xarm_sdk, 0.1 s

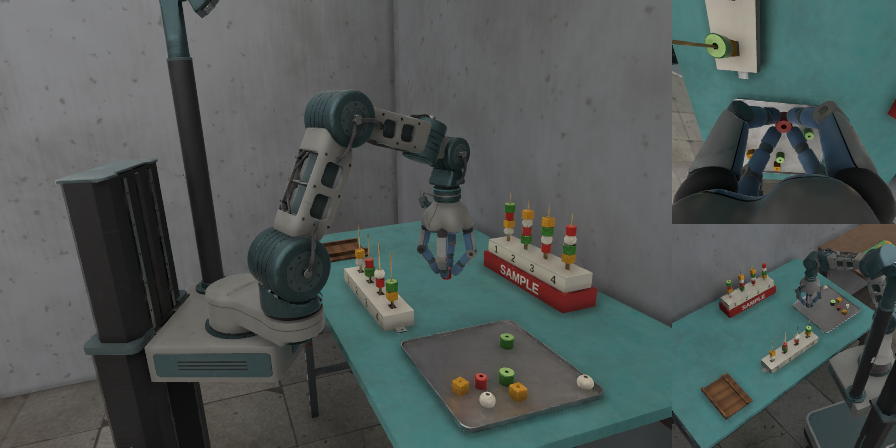R 497 150 160, 0 0 -100, 94 -33 0, 19, tips 0 -19 157, 19 0 157, 0 19 157, -19 0 157. Base. Camera 354 -828 574, -10 95 -29, 99 9 -6
arm.set_servo_cartesian([496.8, 150.3, 159.9, 179.9, 0.2, 70.8])
arm.set_gripper_position(102)
arm.move_thumb(0.0, -19.2, 156.8)
arm.move_index(18.7, 0.0, 157.0)
arm.move_middle(0.0, 19.0, 156.8)
arm.move_ring(-19.0, 0.0, 156.8)
base.move(0.0, 0.0, 0.0)

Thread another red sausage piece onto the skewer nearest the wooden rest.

arm.set_servo_cartesian([464.7, 193.2, 177.7, 180.2, 0.2, 70.9])
arm.set_gripper_position(25)
arm.move_thumb(0.0, -15.3, 155.1)
arm.move_index(11.5, 0.0, 153.9)
arm.move_middle(0.0, 11.8, 153.7)
arm.move_ring(-11.8, 0.0, 153.7)
